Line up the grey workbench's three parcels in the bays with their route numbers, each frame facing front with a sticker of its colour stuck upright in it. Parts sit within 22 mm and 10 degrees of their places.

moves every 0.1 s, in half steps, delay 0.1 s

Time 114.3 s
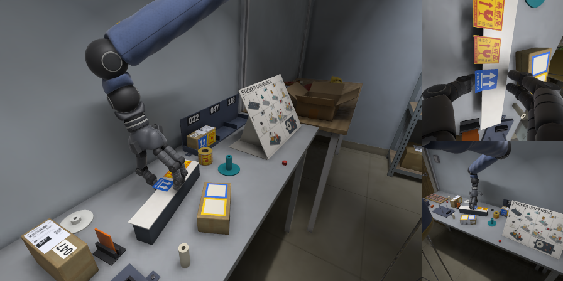C527 R461598375532594488588466467061t500458677i515541678m485541678e521460423

R497494500t500505500i500495500m500495500
R497496500t500505500i500495500m500495500
R497496500t500505500i500495500m500495500
R497496500t500505500i500495500m500495500
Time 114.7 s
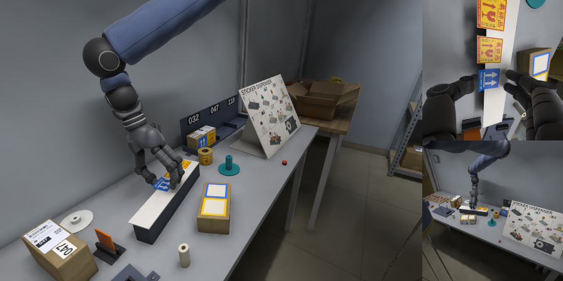C527 R460597376532594488588466467048t500464677i515535678m485534678e520460423

R497494500t500505500i500495500m500495500
R497494500t500505500i500495500m500495500
R497494500t500505500i500495500m500495500
R497496500t500505500i500495500m500495500
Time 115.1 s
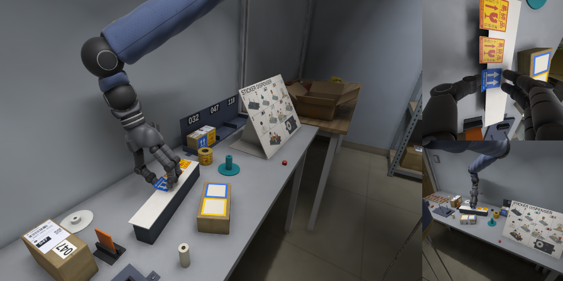C527 R459597376532594487588466467036t500470677i515529678m485529678e520460422

R497496497t500505500i500495500m500495500
R497496497t500505500i500495500m500495500
R497494500t500505500i500495500m500495500
R497494500t500505500i500495500m500495500
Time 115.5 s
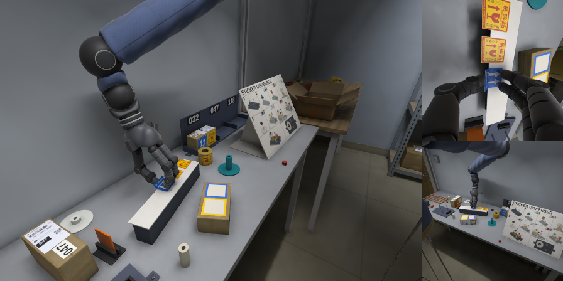C527 R458597377532594487588466467025t500476677i515523678m485523678e519460421

R497496500t500505500i500495500m500495500
R497498500t500505500i500495500m500495500
R497498500t500505500i500495500m500495500
R496498498t500505500i500495500m500495500
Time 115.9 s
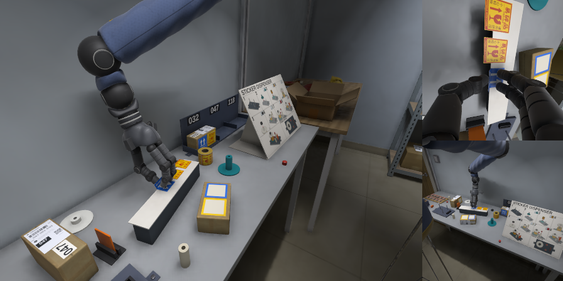C527 R457596377532594487588466467014t500482677i515518678m485517678e519460421

Rt500505500i500495500m500495500
R499498499t500505500i500495500m500495500
Rt500505500i500495500m500495500
Rt500505500i500495500m500495500
